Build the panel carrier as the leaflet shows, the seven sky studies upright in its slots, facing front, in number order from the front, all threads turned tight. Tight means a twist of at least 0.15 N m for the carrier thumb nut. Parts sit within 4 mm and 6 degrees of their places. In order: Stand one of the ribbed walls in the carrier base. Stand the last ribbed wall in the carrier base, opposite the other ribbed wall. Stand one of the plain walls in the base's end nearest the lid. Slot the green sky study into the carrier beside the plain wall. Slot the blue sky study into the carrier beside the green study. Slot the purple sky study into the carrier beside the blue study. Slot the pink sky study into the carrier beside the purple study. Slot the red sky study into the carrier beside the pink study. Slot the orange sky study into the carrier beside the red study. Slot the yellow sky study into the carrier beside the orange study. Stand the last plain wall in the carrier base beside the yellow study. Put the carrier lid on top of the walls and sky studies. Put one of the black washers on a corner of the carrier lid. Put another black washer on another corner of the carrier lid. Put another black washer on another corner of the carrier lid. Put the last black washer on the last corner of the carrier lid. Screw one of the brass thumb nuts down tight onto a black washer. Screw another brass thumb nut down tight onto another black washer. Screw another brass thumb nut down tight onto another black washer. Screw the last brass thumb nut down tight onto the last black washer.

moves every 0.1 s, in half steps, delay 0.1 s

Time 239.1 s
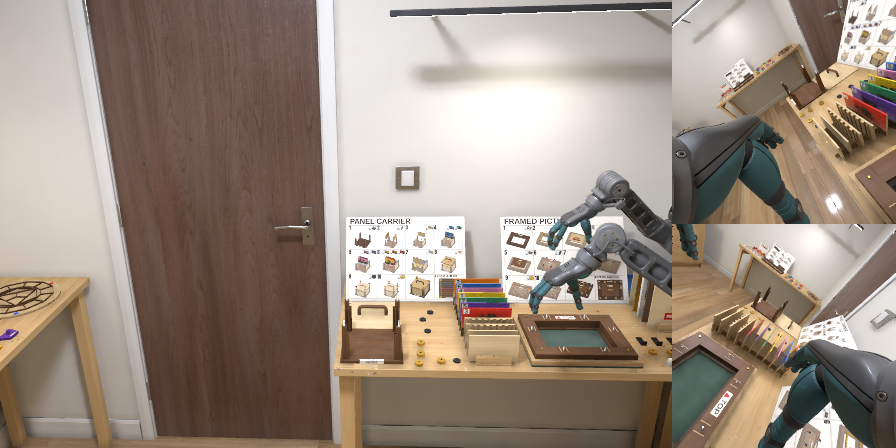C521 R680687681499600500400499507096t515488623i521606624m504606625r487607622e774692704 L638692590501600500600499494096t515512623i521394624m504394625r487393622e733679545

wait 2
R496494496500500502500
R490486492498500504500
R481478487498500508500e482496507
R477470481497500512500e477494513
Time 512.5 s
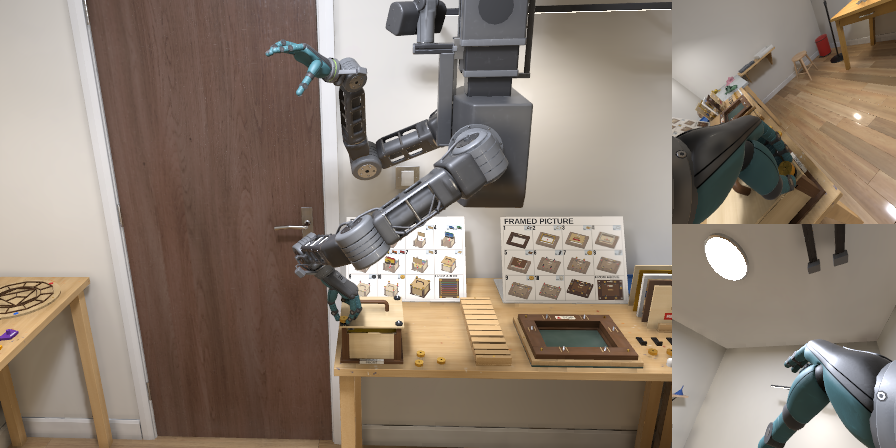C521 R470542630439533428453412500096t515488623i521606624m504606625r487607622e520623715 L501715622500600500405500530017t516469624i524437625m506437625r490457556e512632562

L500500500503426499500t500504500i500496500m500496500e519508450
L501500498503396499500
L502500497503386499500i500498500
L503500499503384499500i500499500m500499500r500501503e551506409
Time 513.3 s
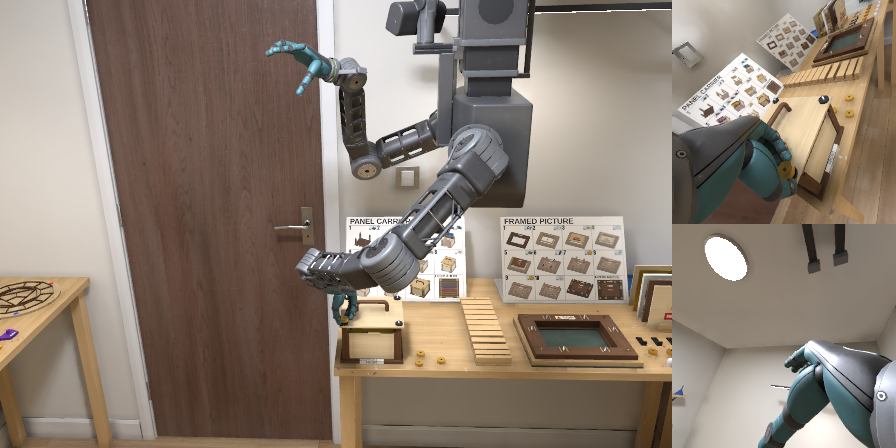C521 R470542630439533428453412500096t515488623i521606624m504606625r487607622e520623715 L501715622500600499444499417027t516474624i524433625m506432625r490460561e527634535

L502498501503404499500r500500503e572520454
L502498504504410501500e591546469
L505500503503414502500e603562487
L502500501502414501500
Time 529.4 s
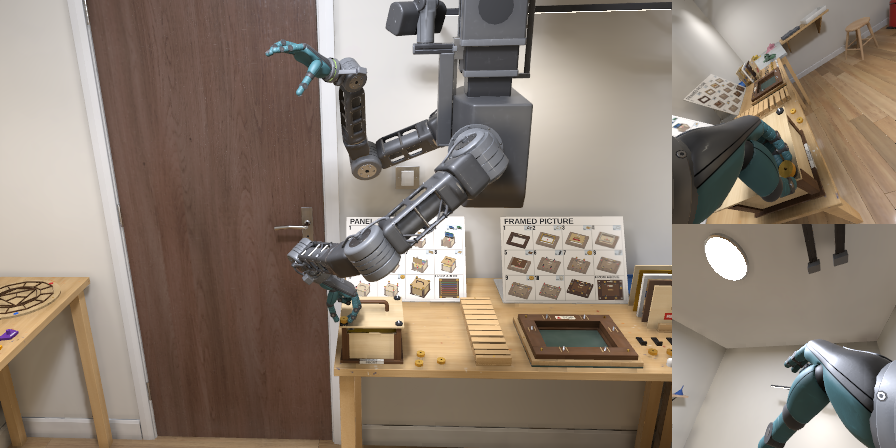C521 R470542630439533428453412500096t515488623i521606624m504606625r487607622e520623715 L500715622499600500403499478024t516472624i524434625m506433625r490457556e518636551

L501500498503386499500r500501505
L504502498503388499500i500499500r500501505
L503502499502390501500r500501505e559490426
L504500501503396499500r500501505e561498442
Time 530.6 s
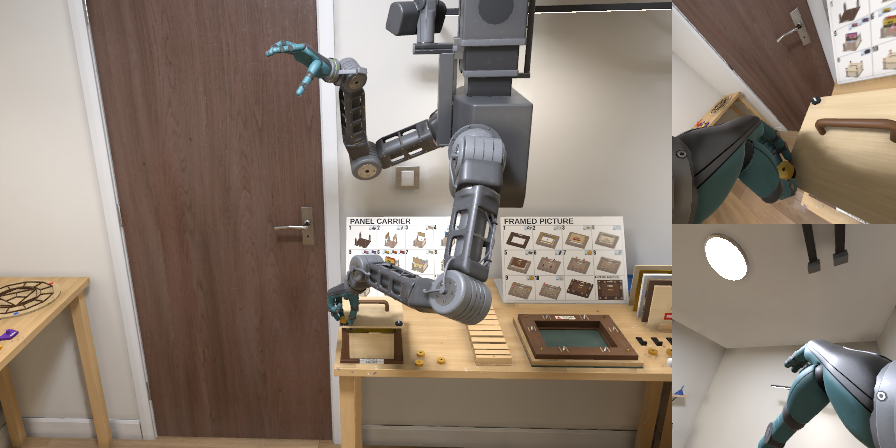C521 R470542630439533428453412500096t515488623i521606624m504606625r487607622e520623715 L502716623501600500575500434027t515474624i524432625m506432625r490460566e565653530

L500500500499384502500e589570625
L501500503499384502500
L499500502497384501500t500497500i499504500m500504500e534542639
L501500503498384499500e483526614
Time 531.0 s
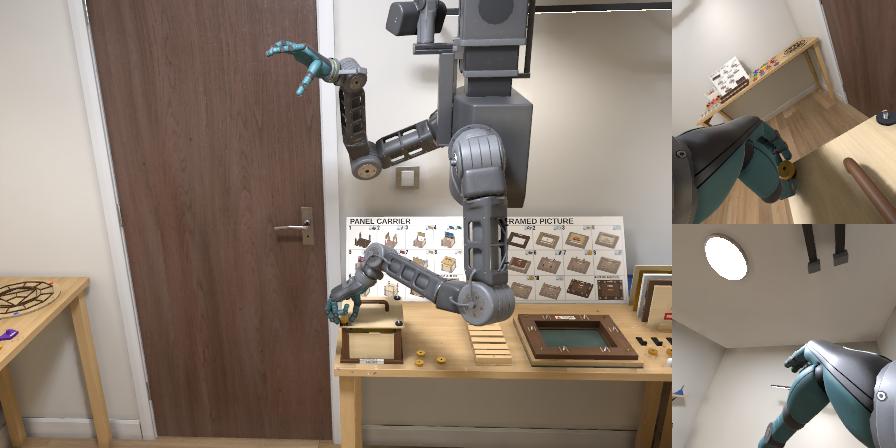C521 R470542630439533428453412499096t515488623i521606624m504606625r487607622e520623715 L501716623500600501599500510027t515474624i524432625m506432625r490460566e583667554

L499496502497410501500i500504500m500504500e465514578
L500496500497456501500t499498501i500499500m500499500
L503500499497512501500t500502500i500499500m500499500
L501502498497566501500t501487496i499507498m500507497r500500499e503488427
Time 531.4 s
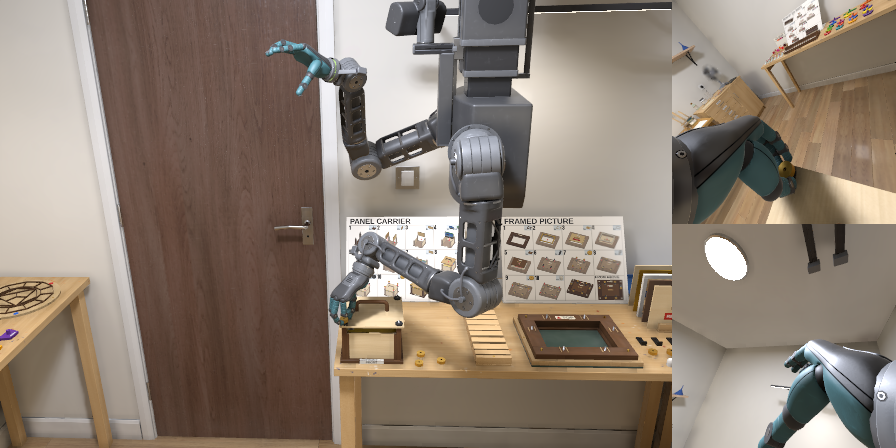C521 R469542630439533428453412500096t515488623i521606624m504606625r487607622e520624715 L501716623500600501576500565021t515471624i524435625m506435625r490460566e580671570

L501502498497600501500t503473489i498515495m500515494r500500497
L503500499500610500500t505461481i497522492m499520491
L500500500500610500500i497521492m499519491r500500497e453448369
L500500500500612500500t503464482r500500497
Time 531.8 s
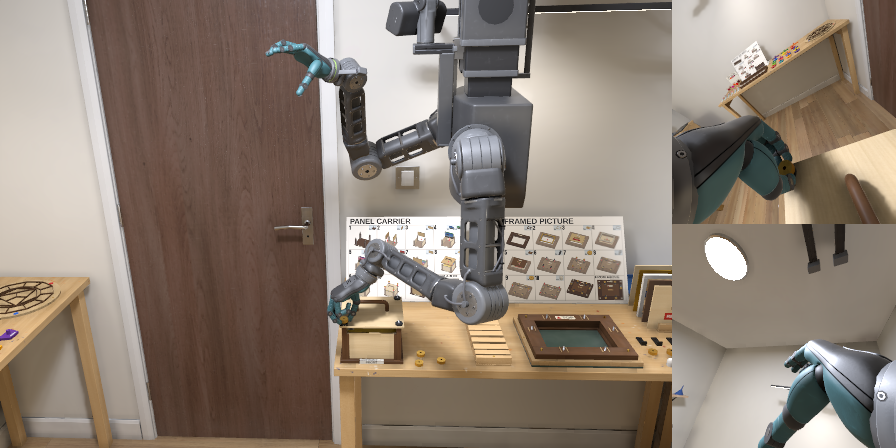C521 R470542630439533428453412500096t515488623i521606624m504606625r487607622e520624715 L501716623500600499599500510015t517467623i524437625m506438624r490460563e578666551

L500498500500612500500t502468485i497518494m500516493
L502500501501612498500t501472488i497514495m500514495r500500497
L502500501501606498500t501478491i497512496m500511495r500499497
L502500501501596498500t501483494i498508497m500509496
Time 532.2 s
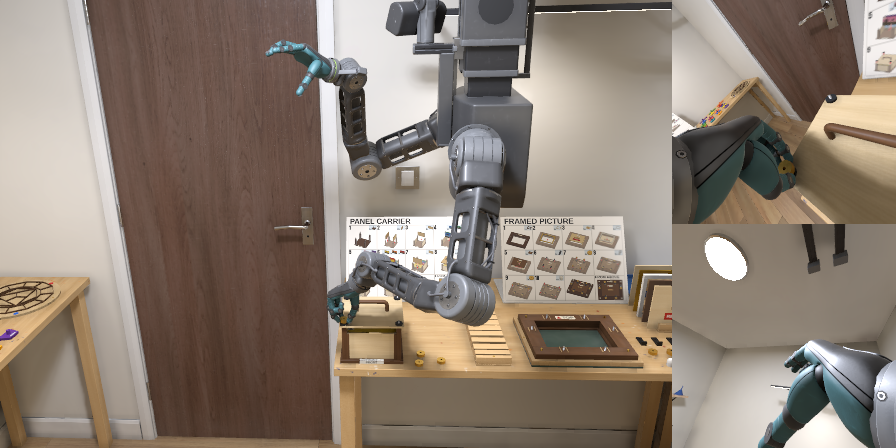C521 R470542630439533428453412500096t515488623i521606624m504606625r487607622e520624715 L501716623500600499576499435014t516467623i525439625m505438625r490459560e562652529

L500500500501588498500r500499498
L500498500501584498500t503470487i497515494m500515493r500499499
L501500498500582500500t504462480i496520492m500519490r500499499
L500498500500572500500i496520491m500520490r500499499e446478519
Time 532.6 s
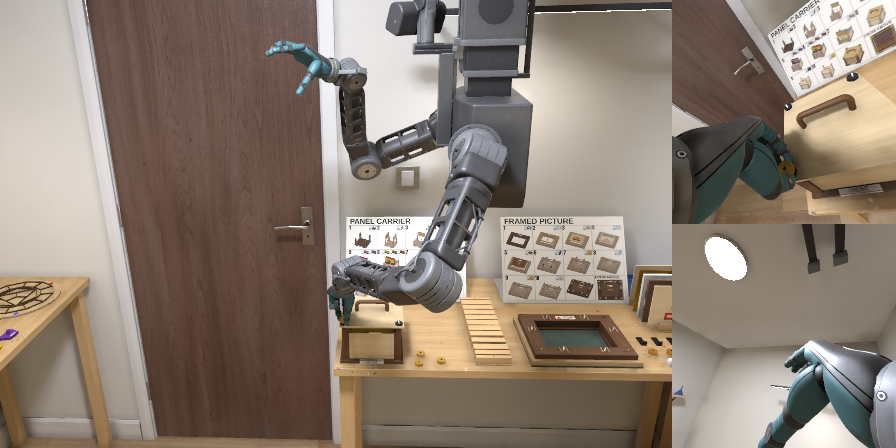C521 R470542630439533428453412500096t515488623i521606624m504606625r487607622e520624715 L501716622500600499520500402015t516468623i524438625m505438624r490458557e544639524

L502498501501542498500t504461479i496522490m499522489
hold
Li496522491m497521490
hold
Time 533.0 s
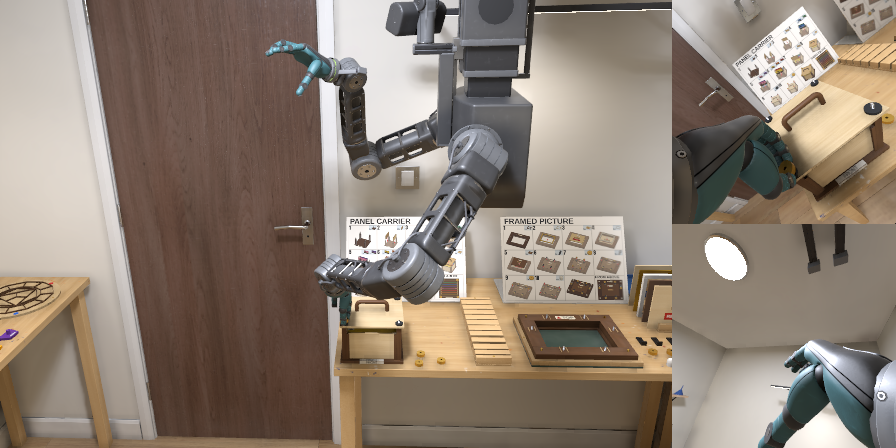C521 R470542630439533428453412500096t515488623i521606624m504606625r487607622e520623715 L501716622500600500487500401015t517468623i524438625m508438625r490457556e537636527

L503498499500502500500t503462481i497521492
L503500499500510500500t503463482i498521492m497520491
L500500500500518500500t502464482i498520492m497519491
L500500500500528500500t502466484i496517493m499517492
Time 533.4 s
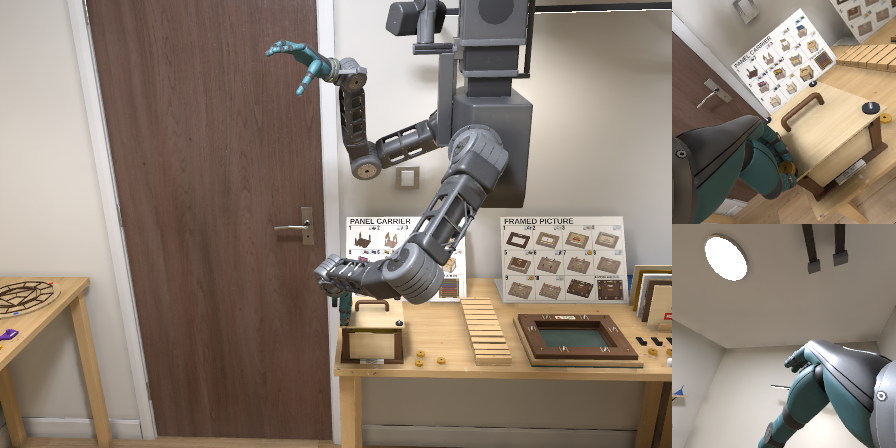C521 R470542630439533428453412500096t515488623i521606624m504606625r487607622e520624715 L501716622500600500483500402013t517468624i525440625m504440625r490457556e536636528

L499502502499534502500t501469486i496515494m503514493
L499502502497538501500t500470487i496515494m503513494
L499502502498538499500t499471487
L500502500500536500500t499471488m501513494
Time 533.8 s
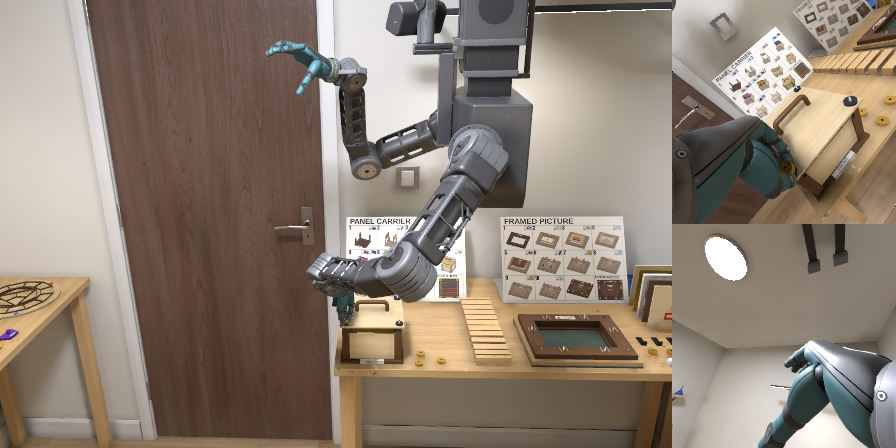C521 R470542630439533428453412500096t515488623i521606624m504606625r487607622e520624715 L501716622500600500462500407013t517468624i525439625m504440625r490457556e533636531

L500502500500534500500t498472488i496514494
L500502500498532499500
L500502500497528501500t498473489i497514495m501512494
L500502500499526502500t498470487i497516494m501514493
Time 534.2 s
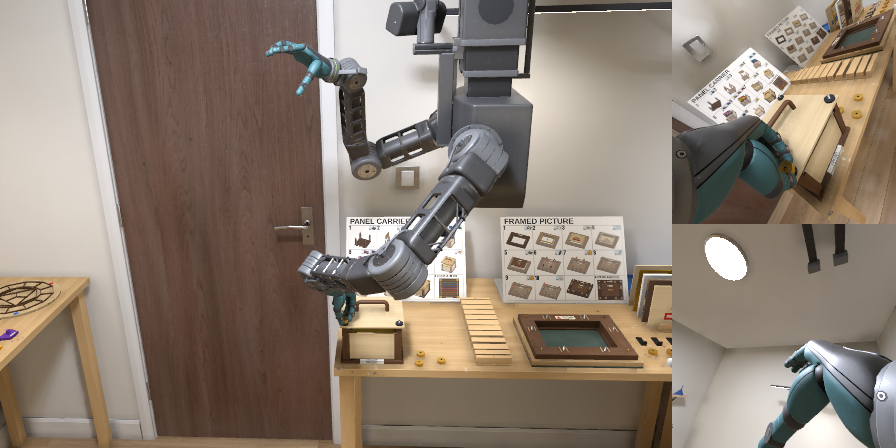C521 R470542630439533428453412500096t515488623i521606624m504606625r487607622e520624715 L501716622500600500438500421014t517468624i524439625m505440625r490457556e528637537

L500502500500526500500t498469486i497517494
L500502500500524500500
L500502500498524499500
L500502500497524501500t498470487
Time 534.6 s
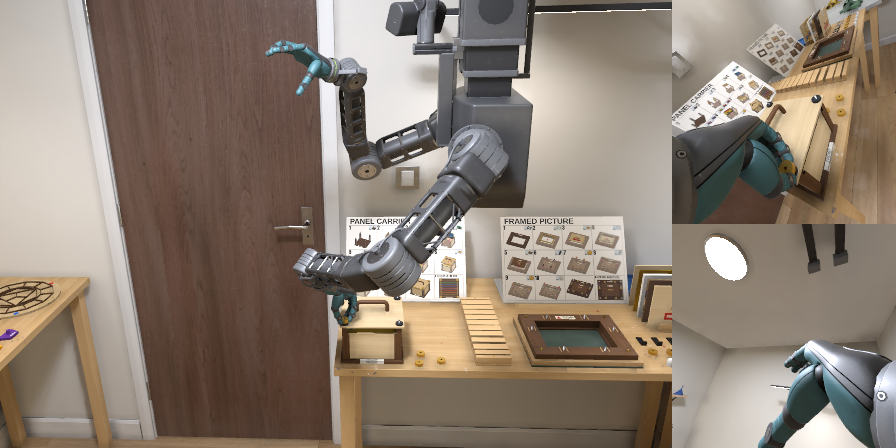C521 R470542630439533428453412500096t515488623i521606624m504606625r487607622e520624715 L501716622500600501427500432014t517468624i525439625m506439625r490457556e526637540

L500502500499522502500e484494516
L501502498500516500500t497471487i496516493m499514493
L501502498500512500500
L500502500500508500500
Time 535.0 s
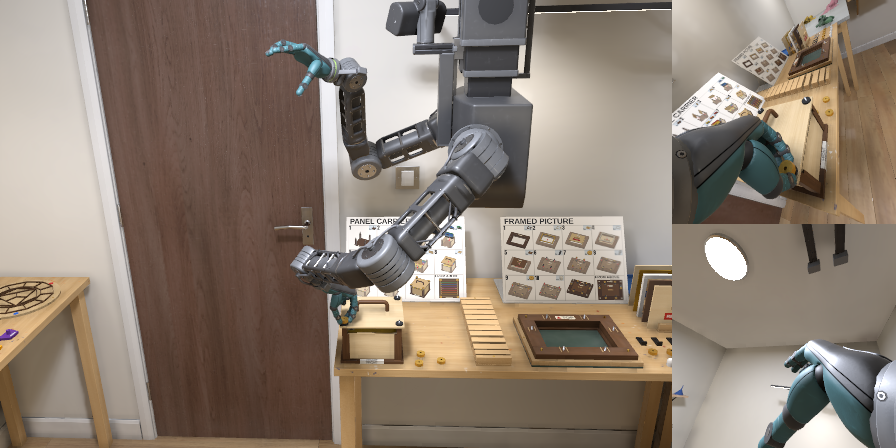C521 R470542630439533428453412500096t515488623i521606624m504606625r487607622e520624715 L501716622500600500417500444014t517468624i525439625m506439625r490457556e524637543

L500500500500508500500t497469486i496516494m500515493
L500500500500508500500t498467484i496518493m501516492
L500500500499508502500t498466484m501516492
L500500500499508502500
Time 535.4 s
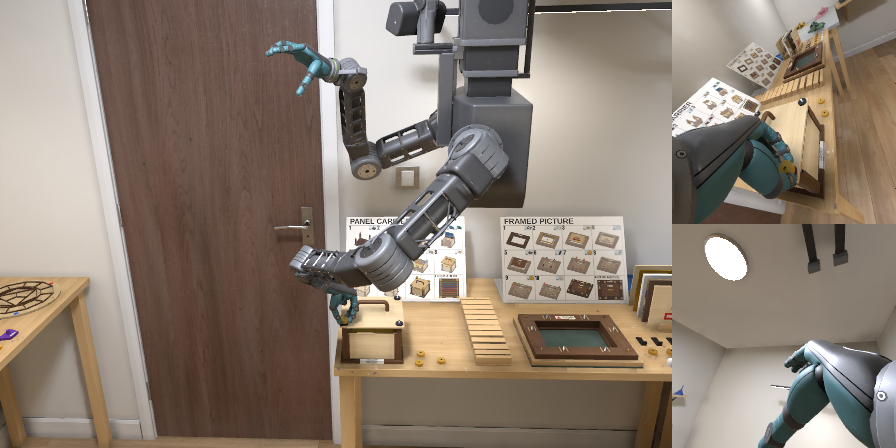C521 R470542630439533428453412500096t515488623i521606624m504606625r487607622e520624715 L501716622500600500414500449013t517467623i525439625m506440625r490457556e523637544

L500502500500510500500t497467485m499516493
L500502500500510500500t497468485i495517493m499515493
L500500500500508500500t496469486
L500500500500508500500
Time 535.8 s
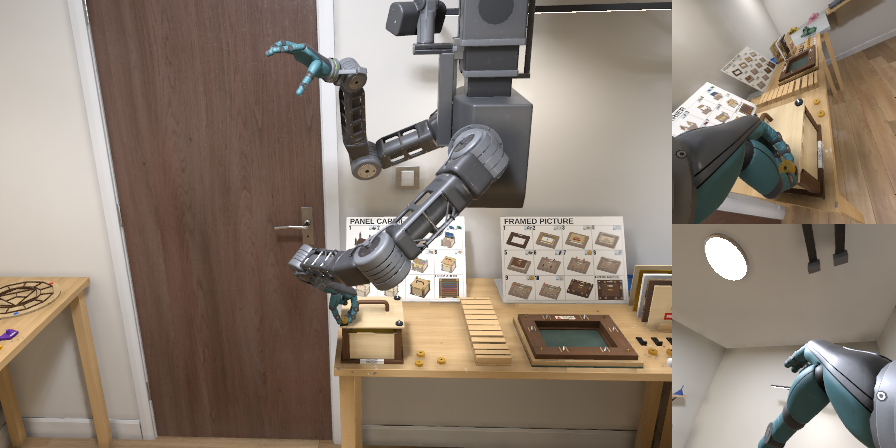C521 R470542630439533428453412500096t515488623i521606624m504606625r487607622e520624715 L501716622500600500411500454013t517467624i525439625m505440625r490457556e522637545

L500502500500510500500
L500502500500510500500
L500500500499508502500
L500500500499508502500
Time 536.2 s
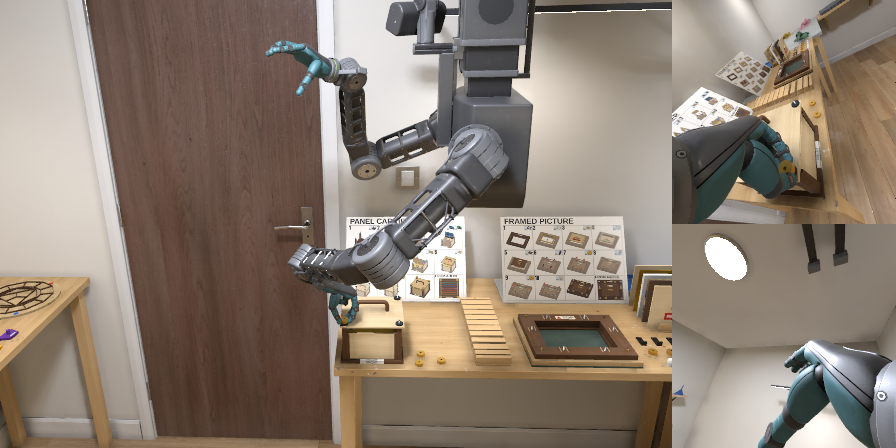C521 R470542630439533428453412500096t515488623i521606624m504606625r487607622e520624715 L501716622500600500408500460013t517467624i524439625m505440625r490457556e521637547

L499502502500510500500
L499502502500510500500
L500500500500508500500
L500500500500508500500
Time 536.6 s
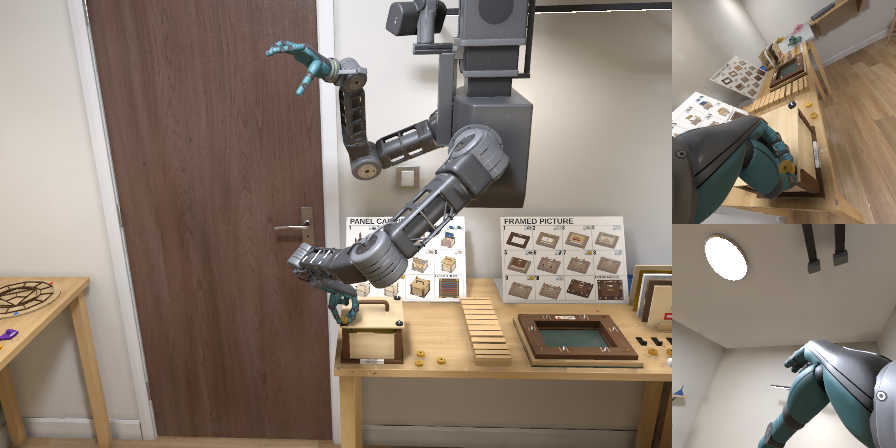C521 R470542630439533428453412500096t515488623i521606624m504606625r487607622e520624715 L501716622500600500406500465013t517467624i524438625m505440625r490457556e521637548

L500502500500508500500t495469486
L500502500499510502500
L500500500499510502500
L499500502500510500500
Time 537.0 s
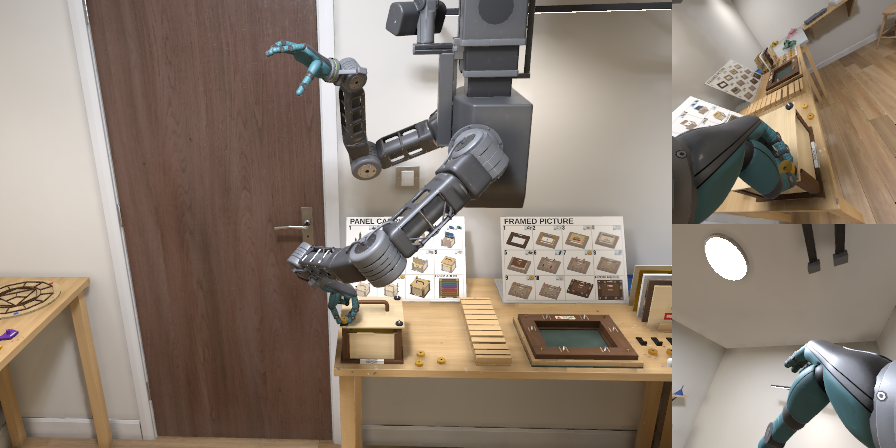C521 R470542630439533428453412500096t515488623i521606624m504606625r487607622e520624715 L501716622500600500404500471013t517467624i524438625m505440625r490457556e520636549

L499502502500508500500
L500500500500500500500t494470486
hold
hold
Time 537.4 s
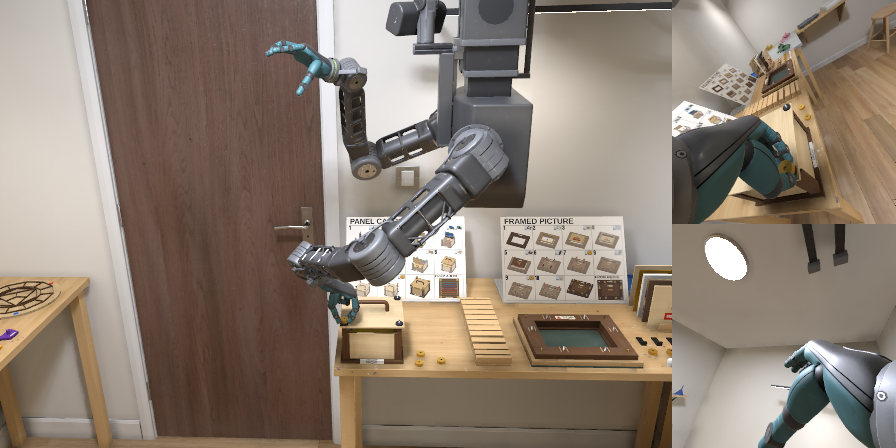C521 R470542630439533428453412500096t515488623i521606624m504606625r487607622e520624715 L501716622500600500404500472013t517467624i524438625m504440625r490457556e520637550

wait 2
Lt498473489i497516494
Lt496487496i498508498m501507498
Lt500501500i500499500m500499500
Lt499502500i500497500m500497500
Lt499504500i500496500m500495500
Lt498508500i499493500m500492500r500501503
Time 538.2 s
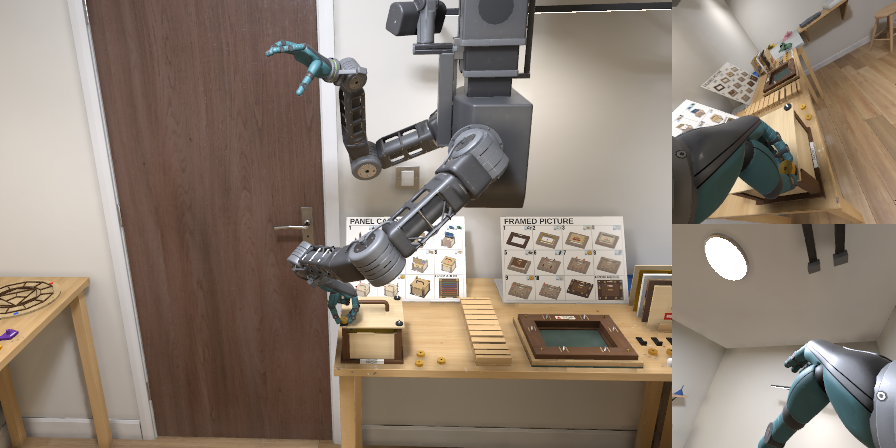C521 R470542630439533428453412500096t515488623i521606624m504606625r487607622e520624715 L501716622500600500404500472018t517470624i525436625m504438625r490457556e520637550

Lt498508500i499493500m501491500r500502506
Lt499504500i500497500m502495500r500503507
Lt499501500m502499500r500501505
L500498500i500501500r500500504
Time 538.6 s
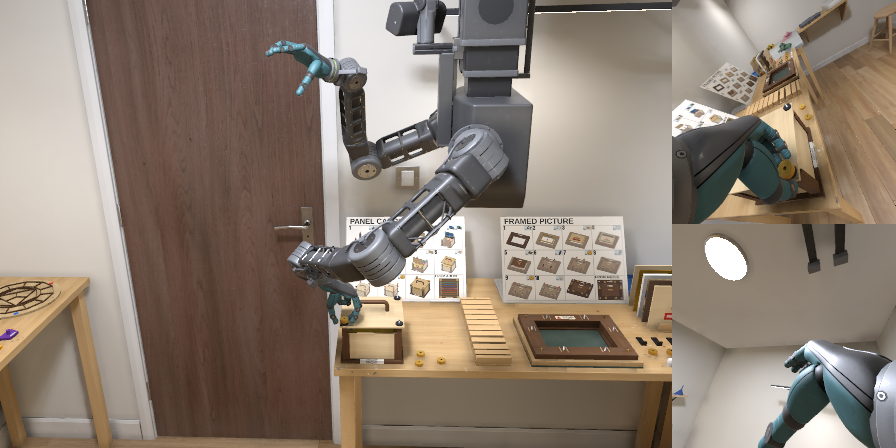C521 R470542630439533428453412500096t515488623i521606624m504606625r487607622e520624715 L501716622500600500404500473033t516477624i524429625m505429625r490459562e520637550

hold
L500482500
L500460500
L498462499
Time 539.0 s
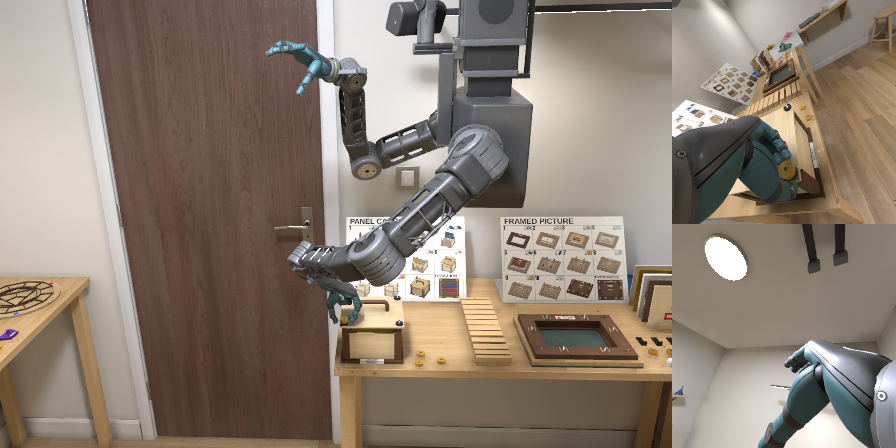C521 R470542630439533428453412500096t515488623i521606624m504606625r487607622e520624715 L501714622500600500404500473032t515477624i524430625m506430625r490459566e520636549

hold
L502498501
L502500501
Lt500499500i500502500m500502500
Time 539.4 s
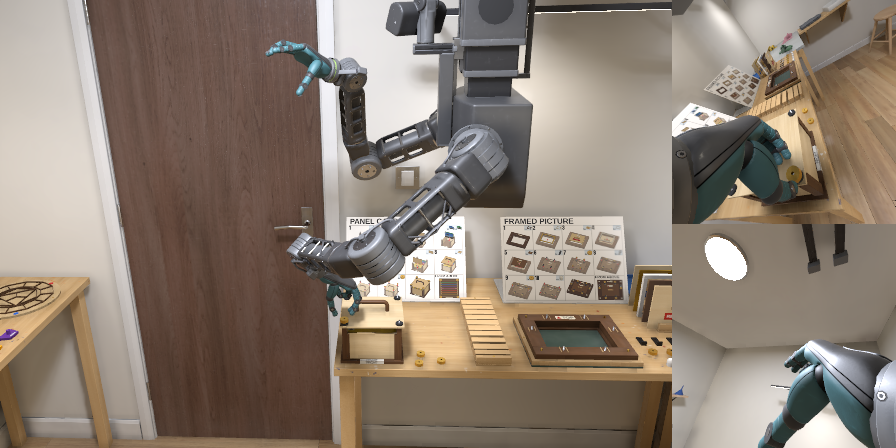C521 R470542630439533428453412500096t515488623i521606624m504606625r487607622e520624715 L501709622500600500404500473032t515477624i524430625m506430625r490459566e519634548

L507498500500490500500t500496500
L516494501500478500500t500500501m500501500
L523494501500470500500t500494499i500504499m500503499
L525494502500464500500t499500500i500499500m500500501
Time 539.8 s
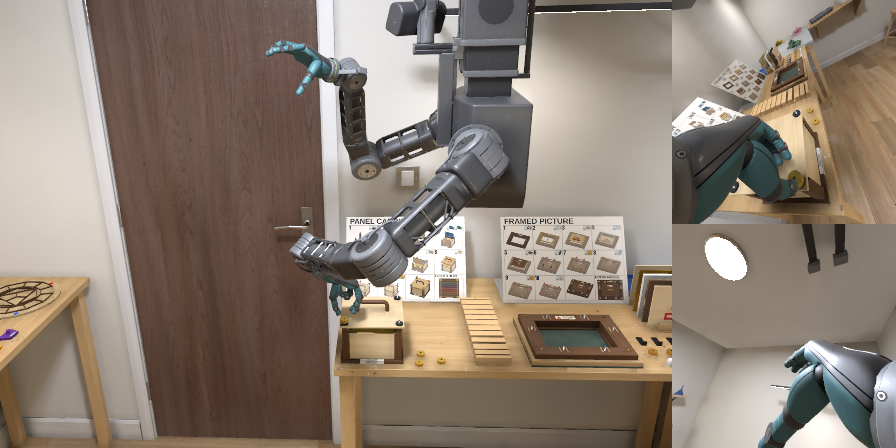C521 R470542630439533428453412500096t515488623i521606624m504606625r487607622e520624715 L503709622500600500407500463029t515475624i524432625m506432625r490459566e521635545

L528496502501462498500i500499500
L529496500503462499500t500502501m500499501
L529496503502462501500
L528496502500462500500e525492463
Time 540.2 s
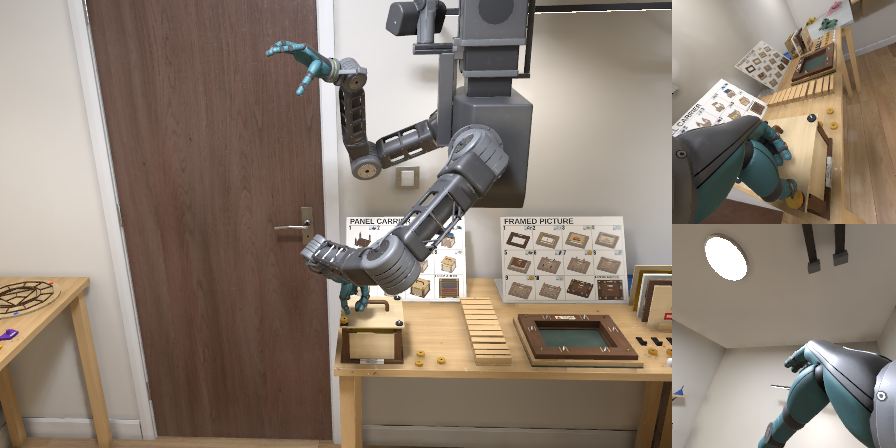C521 R470542630439533428453412500096t515488623i521606624m504606625r487607622e520624715 L509708623500600500421500439028t515474624i524432625m506432626r490459566e526635537

L528498502501462498500
L528498502501462498500
L529498503500462500500
L528496502502464501500
